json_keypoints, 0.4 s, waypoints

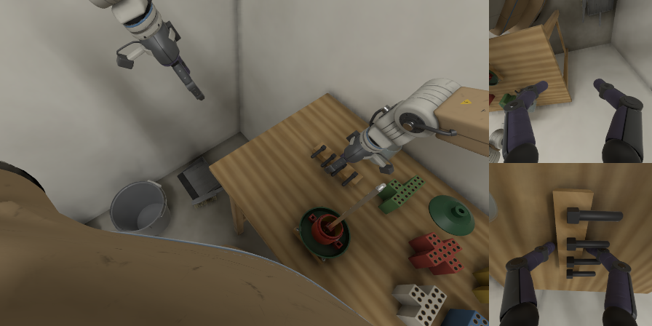R 491 -88 19, 11 21 -97, -88 47 0, 50, tips 0 -34 146, 0 33 146. L 421 306 232, 27 -22 -94, 64 77 1, 74, tips 0 46 146, 0 -45 147. Base. Head 23 60. Camera 80 28 596, 46 20 -87, 39 -92 0
{"right": {"points": [477.8, -113.1, 135.7, 522.1, -104.2, 19.2, 460.4, -71.4, 19.2], "thumb": [0.0, -33.6, 146.3], "index": [0.0, 32.8, 146.4]}, "left": {"points": [388.3, 332.0, 344.2, 450.7, 342.2, 231.9, 390.7, 269.8, 231.4], "thumb": [0.0, 45.8, 145.6], "index": [0.0, -44.9, 146.5]}, "base": [0.0, 0.0, 0.000], "head": [0.406, 1.048]}

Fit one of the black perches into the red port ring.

{"right": {"points": [472.4, -121.0, 175.3, 517.0, -113.3, 58.8, 456.1, -79.0, 58.7], "thumb": [0.0, -33.4, 146.6], "index": [0.0, 33.0, 146.7]}, "left": {"points": [388.4, 332.2, 344.2, 451.0, 342.5, 231.9, 390.7, 269.7, 231.3], "thumb": [0.0, 46.5, 145.5], "index": [0.0, -45.1, 146.5]}}
